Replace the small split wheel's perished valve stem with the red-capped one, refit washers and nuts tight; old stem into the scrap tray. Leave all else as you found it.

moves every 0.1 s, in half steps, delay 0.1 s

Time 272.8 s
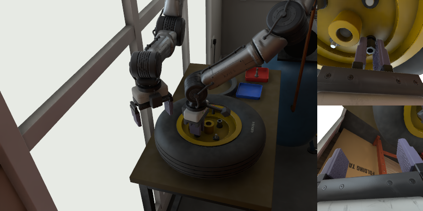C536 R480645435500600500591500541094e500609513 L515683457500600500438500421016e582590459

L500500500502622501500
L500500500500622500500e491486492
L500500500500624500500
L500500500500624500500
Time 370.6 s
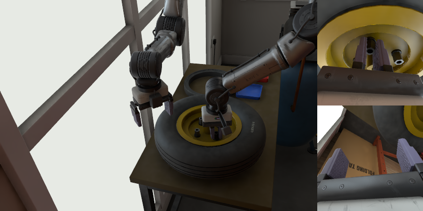C536 R480645435500600500591500541094e500609513 L531684451500600500401500517016e596588447

L502500504500576500500
L502500504500562500500
L502500504500560500500
L502500504500560500500
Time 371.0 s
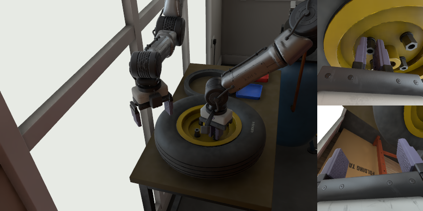C536 R479645435500600500591500541094e500609513 L531684451500600500427500569016e594586445

L502500504500558500500e490486494
L502500504500546500500
L502500501500500500500
hold
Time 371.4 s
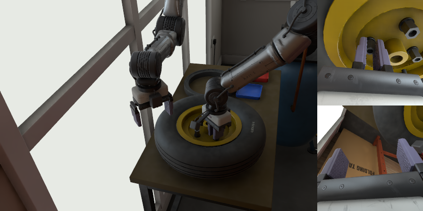C536 R480645435500600500591500541094e500609513 L531684451500600500456500590016e592583444

hold
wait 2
L500500500500496500510
L500500500500496500506
hold
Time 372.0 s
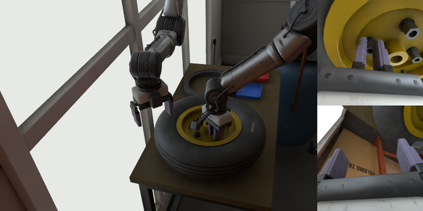C536 R480645435500600500591500541094e500609513 L531684451500600500452500588016e592584444

hold
hold
L500494500
L500484500
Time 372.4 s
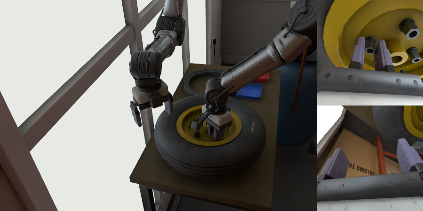C536 R480645435500600500591500541094e500609513 L531684451500600500451500587022e592584444

L503466500500496500500
L508448497501494498540
L522432495503486497540
L541424493504476495540
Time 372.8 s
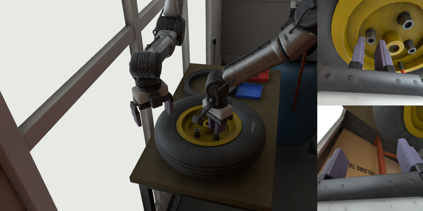C536 R480645435500600500591500541094e500609513 L532676451501600500448500585022e595580440

L563424494505462494540
L582426491508452494540
L593428490509446492540
L597430488511442491540
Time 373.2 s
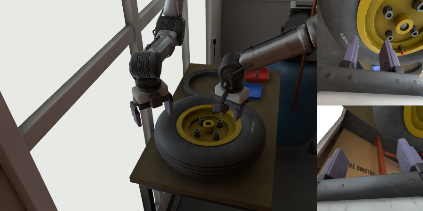C536 R480645435500600500591500541094e500609513 L545660449503600505426499568045e608572429

L590436490511444491540e600462469
L579442491511450493535e590464477
L561456494508462497500
L542470497505474497500
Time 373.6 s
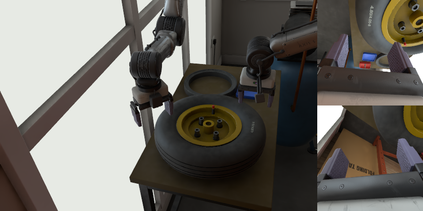C536 R480645435500600500591500541094e500609513 L563647447505599513407500536081e629564422

L523484498504486498500
hold
L503500500
hold
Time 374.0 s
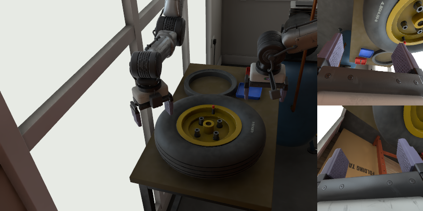C536 R480645435500600500591500541094e500610513 L567644447504599516404500528094e636562422

hold
hold
hold
hold
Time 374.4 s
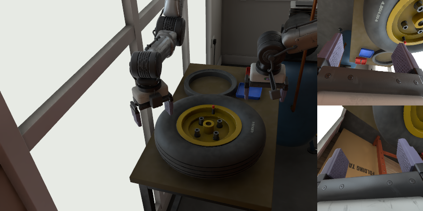C536 R480645435500600500591500541094e500610513 L567644447504599516404500528094e636562422

hold
hold
hold
hold
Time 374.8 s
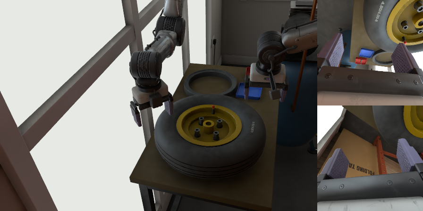C536 R480645435500600500591500541094e500610513 L567644447504599516404500528094e636562422

done
